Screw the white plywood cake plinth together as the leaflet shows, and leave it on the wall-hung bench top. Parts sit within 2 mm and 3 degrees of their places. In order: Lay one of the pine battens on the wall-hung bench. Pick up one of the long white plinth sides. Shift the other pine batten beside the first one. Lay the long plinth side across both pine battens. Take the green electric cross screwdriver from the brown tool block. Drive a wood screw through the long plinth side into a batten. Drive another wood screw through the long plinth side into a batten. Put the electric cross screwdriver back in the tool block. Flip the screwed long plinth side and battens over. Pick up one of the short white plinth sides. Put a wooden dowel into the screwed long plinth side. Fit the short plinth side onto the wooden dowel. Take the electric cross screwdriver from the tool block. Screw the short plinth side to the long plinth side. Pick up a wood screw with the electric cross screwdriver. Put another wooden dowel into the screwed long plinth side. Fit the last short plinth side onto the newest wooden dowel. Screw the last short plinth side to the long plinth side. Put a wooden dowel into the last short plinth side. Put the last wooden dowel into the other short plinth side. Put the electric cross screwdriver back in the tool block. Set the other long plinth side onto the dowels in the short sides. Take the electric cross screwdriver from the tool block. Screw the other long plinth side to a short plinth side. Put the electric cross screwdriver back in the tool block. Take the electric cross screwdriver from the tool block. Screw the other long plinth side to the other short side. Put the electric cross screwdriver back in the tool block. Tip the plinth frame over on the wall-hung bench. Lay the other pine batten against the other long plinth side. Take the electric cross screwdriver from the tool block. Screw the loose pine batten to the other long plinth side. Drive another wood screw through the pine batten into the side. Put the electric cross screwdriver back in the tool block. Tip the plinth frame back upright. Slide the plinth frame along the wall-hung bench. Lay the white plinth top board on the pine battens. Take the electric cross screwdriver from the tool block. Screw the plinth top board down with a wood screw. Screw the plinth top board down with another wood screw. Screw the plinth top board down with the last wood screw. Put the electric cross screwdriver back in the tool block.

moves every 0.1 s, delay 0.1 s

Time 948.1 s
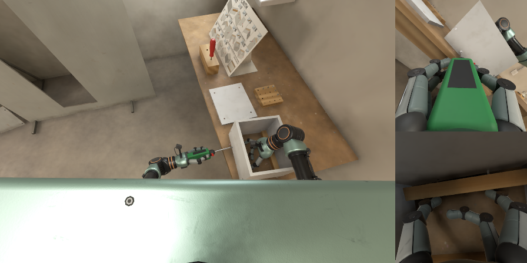C565 R559690307456589492496507600047t500454645i512552645m488483619e584624234 L510690310597498526517429432035t500527645i512474646m488475646e447627248

hold
hold
L516497501
hold
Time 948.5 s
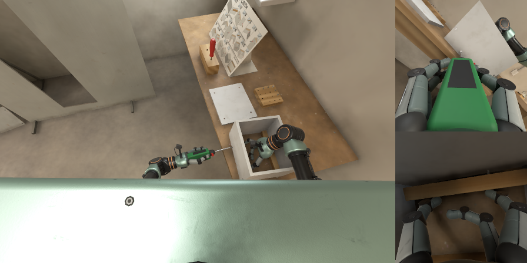C565 R559690307456589492496507600047t500454645i512552645m488483619e584624234 L510690310596498526517429432035t500527645i512474646m488475646e447627247

hold
hold
L517497501
hold
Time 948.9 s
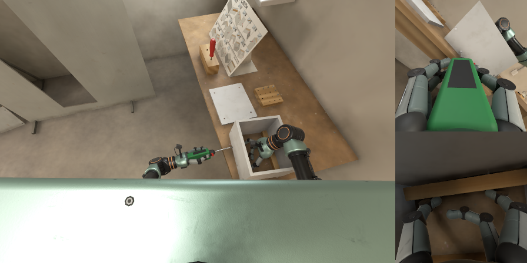C565 R559690307456589492496507600047t500454645i512552645m488483619e584624234 L510690310596498526517429432035t500527645i512474646m488475646e447627248

hold
hold
hold
hold
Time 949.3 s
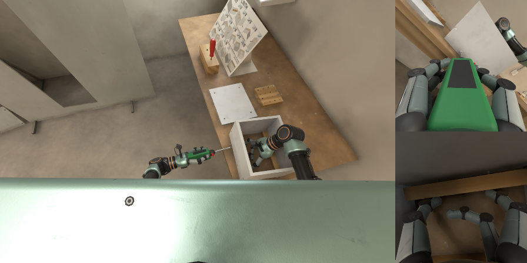C565 R559690307456589492496507600047t500454645i512552645m488483619e584624234 L510690310596498526517429432035t500527645i512474646m488475646e447627248

hold
hold
hold
hold
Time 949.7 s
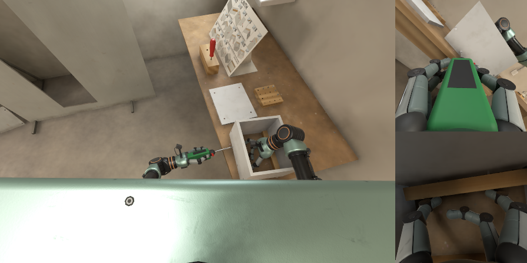C565 R559690307456589492496507600047t500454645i512552645m488483619e584624234 L510690310596498526517429432035t500527645i512474646m488475646e447627248

hold
L517497501
hold
hold
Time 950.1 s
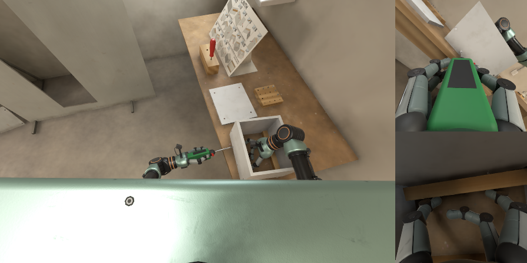C565 R559690307456589492496507600047t500454645i512552645m488483619e584624234 L510690310596498526517429432035t500527645i512474646m488475646e447627248

hold
hold
hold
hold
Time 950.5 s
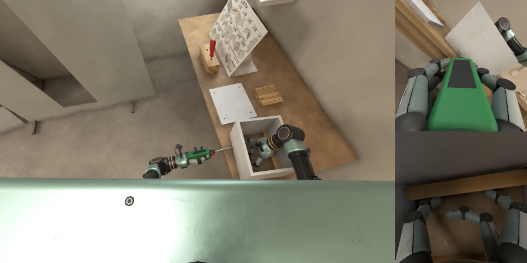C565 R559690307456589492496507600047t500454645i512552645m488483619e584624234 L510690310596498526517429432035t500527645i512474646m488475646e448627248

hold
hold
hold
hold
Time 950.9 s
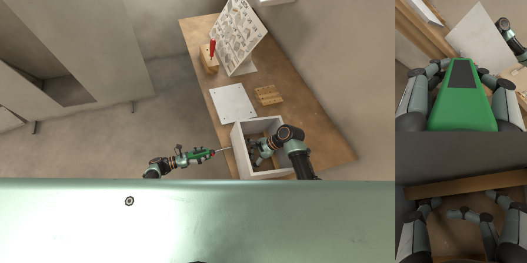C565 R559690307456589492496507600047t500454645i512552645m488483619e584624234 L510690310596498526517429432035t500527645i512474646m488475646e448627248

hold
hold
hold
hold
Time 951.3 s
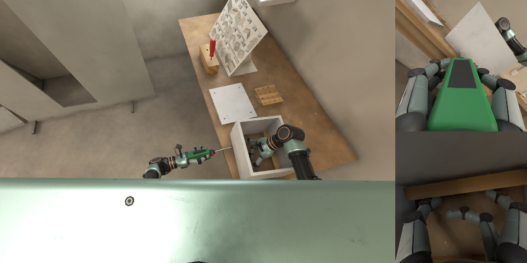C565 R559690307456589492497507600047t500454645i512552645m488483619e584624234 L510690310596498526517429432035t500527645i512474646m488475646e448627248

hold
hold
hold
L517497501
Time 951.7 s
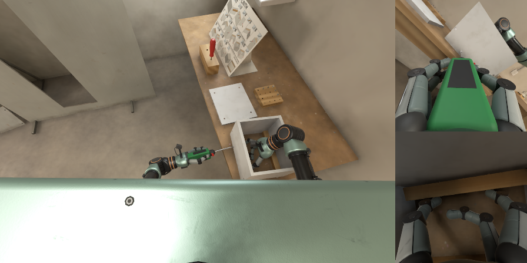C565 R559690307456589492497507600047t500454645i512552645m488483619e584624234 L510690310596498526517429432035t500527645i512474646m488475646e447627248

hold
hold
hold
hold
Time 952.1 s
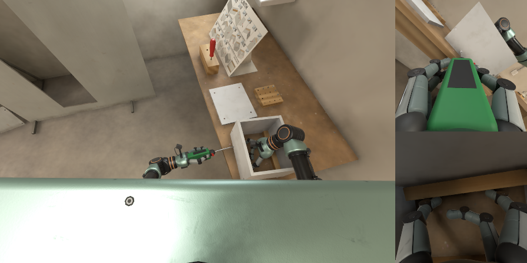C565 R559690307456589492497507600047t500454645i512552645m488483619e584624234 L510690310596498526517429431035t500527645i512474646m488475646e448627248

hold
hold
hold
hold
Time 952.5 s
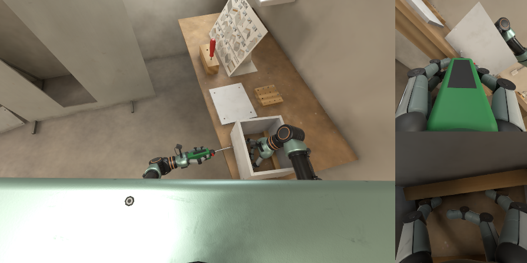C565 R559690307456589492497507600047t500454645i512552645m488483619e584624234 L510690311596498526517429431035t500527645i512474646m488475646e448627248

hold
hold
hold
hold
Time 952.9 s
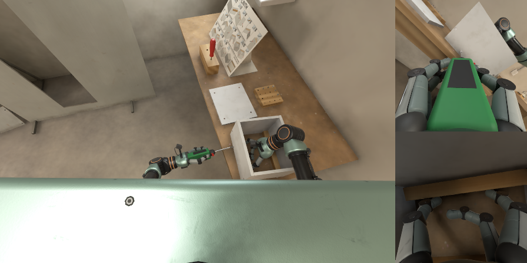C565 R559690307456589492497507600047t500454645i512552645m488483619e584624234 L510690311596498526517429431035t500527645i512474646m488475646e447627248

hold
hold
hold
hold
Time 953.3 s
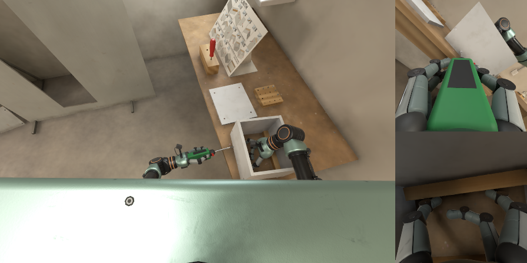C565 R559690307456589492497507600047t500454645i512552645m488483619e584624234 L510690311596498526517429431035t500527645i512474646m488475646e447627248

hold
hold
hold
hold
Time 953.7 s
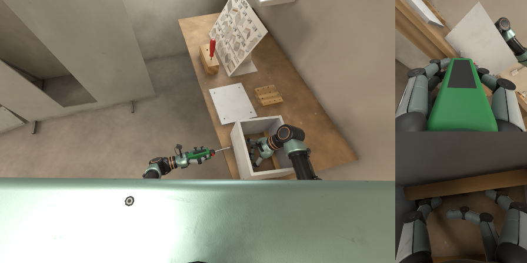C565 R559690307456589492497507600047t500454645i512552645m488483619e584624234 L510690311596498526517429432035t500527645i512474646m488475646e448627248

hold
hold
hold
hold
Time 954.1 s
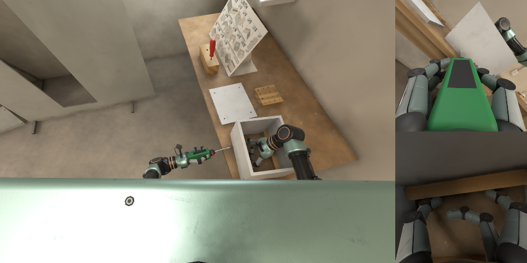C565 R559690307456589492497507600047t500454645i512552645m488483619e584624234 L510690311596498526517429432035t500527645i512474646m488475646e448627248

hold
hold
hold
hold
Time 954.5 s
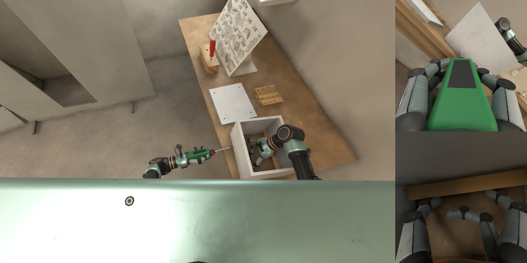C565 R559690307456589492497507600047t500454645i512552645m488483619e584624234 L510690311596498526517429432035t500527645i512474646m488475646e447627248

hold
hold
hold
hold
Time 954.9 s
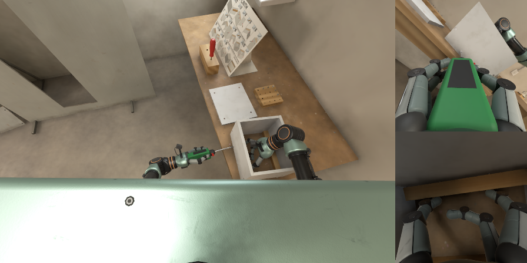C565 R559690307456589492497507600047t500454645i512552645m488483619e584624234 L510690311596498526517429432035t500527645i512474646m488475646e447627248

hold
hold
hold
hold
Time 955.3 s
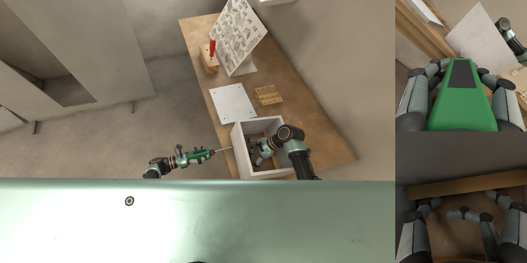C565 R559690307456589492497507600047t500454645i512552645m488483619e584624234 L510690311596498526517429432035t500527645i512474646m488475646e447627248

hold
hold
hold
hold
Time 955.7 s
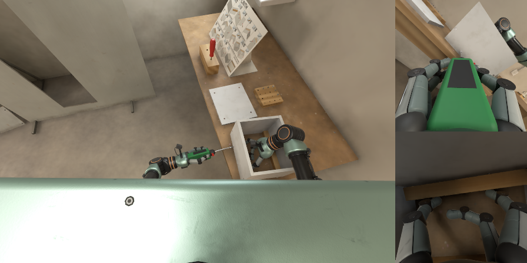C565 R559690307456589492497507600047t500454645i512552645m488483619e584624234 L510690311596498526517429432035t500527645i512474646m488475646e447627248

hold
hold
hold
hold
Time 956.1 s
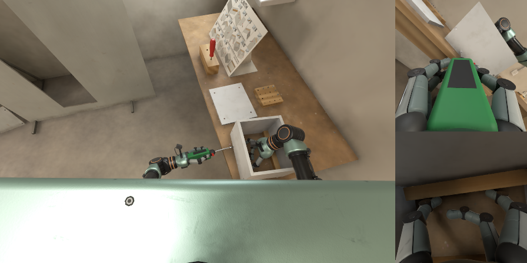C565 R559690307456589492497507600047t500454645i512552645m488483619e584624234 L510690311596498526517429432035t500527645i512474646m488475646e447627248

hold
hold
hold
hold
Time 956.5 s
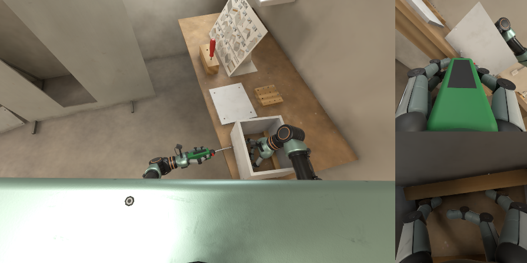C565 R559690307456589492497507600047t500454645i512552645m488483619e584624234 L510690311596498526517429432035t500527645i512474646m488475646e447627248

hold
hold
hold
hold
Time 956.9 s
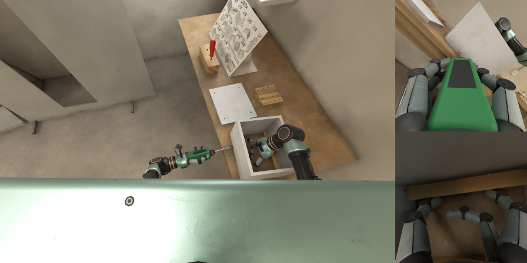C565 R559690307456589492497507600047t500454645i512552645m488483619e584624234 L510690311596498526517429432035t500527645i512474646m488475646e447627248

hold
hold
hold
hold
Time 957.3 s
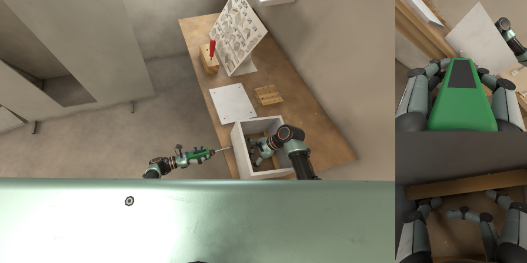C565 R559690307456589492497507600047t500454645i512552645m488483619e584624234 L510690311596498526517429432035t500527645i512474646m488475646e448627248

hold
hold
hold
hold
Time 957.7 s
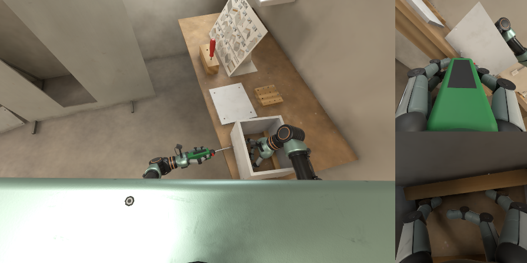C565 R559690307456589492497507600047t500454645i512552645m488483619e584624234 L510690311596498526517429432035t500527645i512474646m488475646e448627248

hold
hold
hold
hold
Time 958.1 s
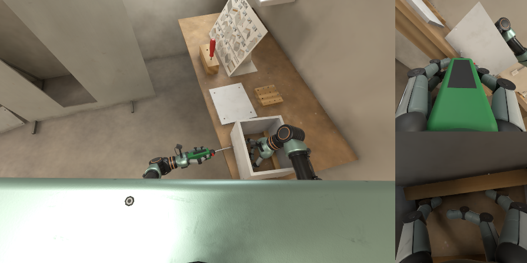C565 R559690307456589492497507600047t500454645i512552645m488483619e584624234 L510690311596498526517429432035t500527645i512474646m488475646e447627248

hold
hold
hold
hold
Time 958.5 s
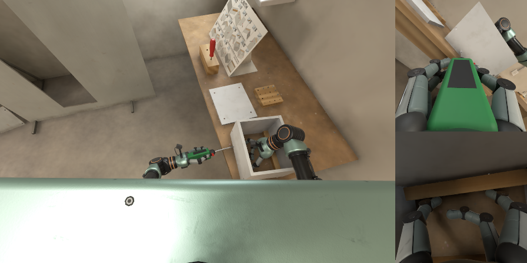C565 R559690307456589492497507600047t500454645i512552645m488483619e584624234 L510690311596498526517429432035t500527645i512474646m488475646e448627248

hold
hold
hold
hold
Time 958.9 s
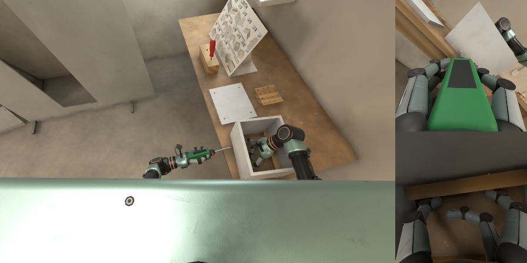C565 R559690307456589492497507600047t500454645i512552645m488483619e584624234 L510690311596498526517429432035t500527645i512474646m488475646e447627248

hold
hold
hold
hold
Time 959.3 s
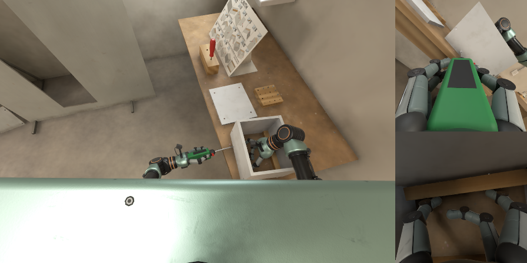C565 R559690307456589492497507600047t500454645i512552645m488483619e584624234 L510690311596498526517429432035t500527645i512474646m488475646e447627248

hold
hold
hold
hold
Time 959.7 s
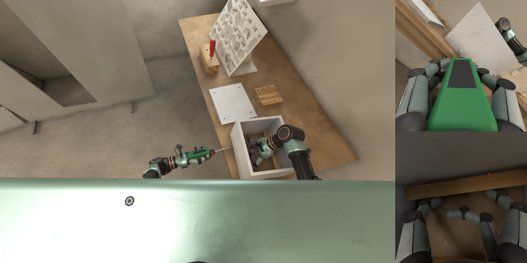C565 R559690307456589492497507600047t500454645i512552645m488483619e584624234 L510690311596498526517429432035t500527645i512474646m488475646e447627248

hold
hold
hold
hold
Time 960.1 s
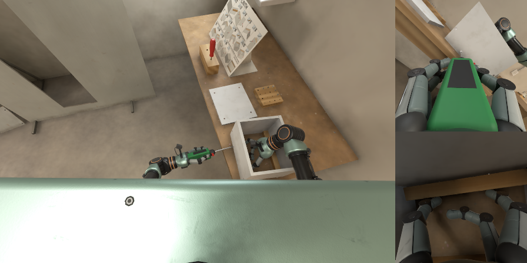C565 R559690307456589492497507600047t500454645i512552645m488483619e584624234 L510690311596498526517429432035t500527644i512474646m488475646e448627248

hold
hold
hold
hold
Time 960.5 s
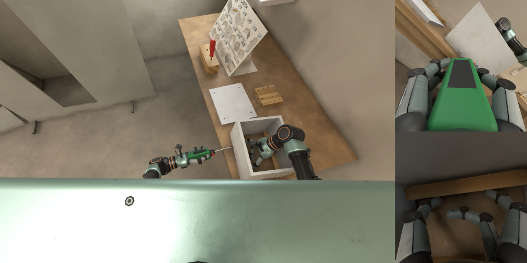C565 R559690307456589492497507600047t500454645i512552645m488483619e584624234 L510690311596498526517429432035t500527644i512474646m488475646e447627248

hold
hold
hold
hold
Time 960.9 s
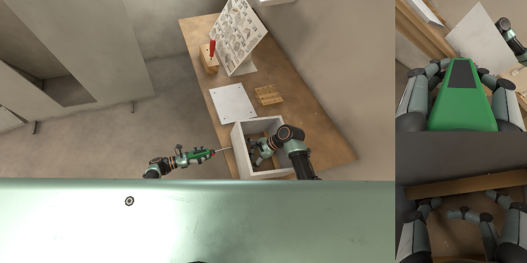C565 R559690307456589492497507600047t500454645i512552645m488483619e584624234 L510690311596498526517429432035t500527644i512474646m488475646e447627248

hold
hold
hold
hold
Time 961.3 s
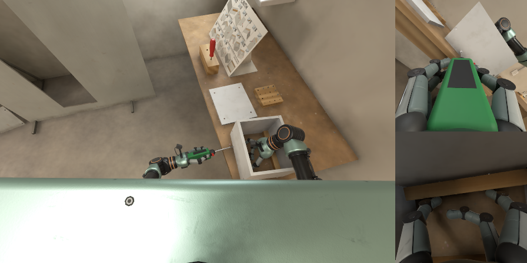C565 R559690307456589492497507600047t500454645i512552645m488483619e584624234 L510690311596498526517429432035t500527644i512474646m488475646e447627248

hold
hold
hold
hold
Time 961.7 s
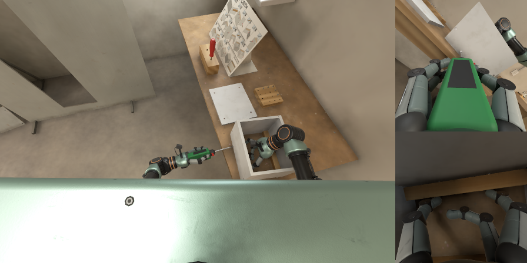C565 R559690307456589492497507600047t500454645i512552645m488483619e584624234 L510690311596498526517429432035t500526644i512474646m488475646e448627248

hold
hold
hold
hold
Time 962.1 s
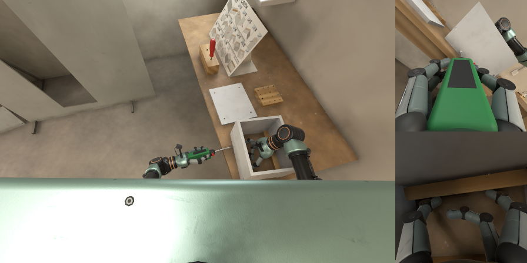C565 R559690307456589492497507600047t500454645i512552645m488483619e584624234 L510690311596498526517429432035t500527644i512474646m488475646e448627248

hold
hold
hold
hold
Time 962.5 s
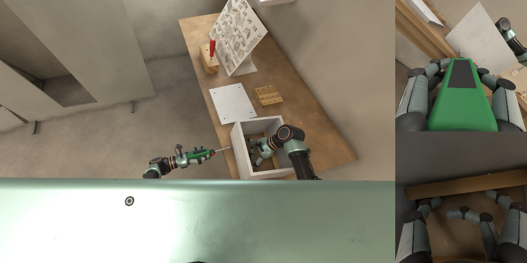C565 R559690307456589492497507600047t500454645i512552645m488483619e584624234 L510690311596498526517429432035t500527644i512474646m488475646e447627248

hold
hold
hold
hold
